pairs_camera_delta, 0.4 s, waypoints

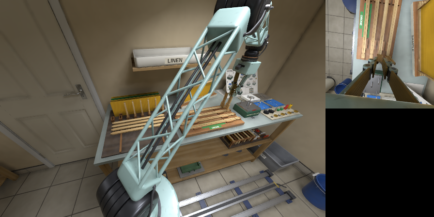R 551 -122 848, -2 80 61, -25 -59 77, 21. Base. Head -106 37. Camera 629, 0 -80 -60

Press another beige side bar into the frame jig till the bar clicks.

position x=+3 y=+0 z=+2 rotation rx=+0.2 ry=+0.4 rz=-0.5 grip=-11 | base forward=+0 left=+0 turn_left=+0.0
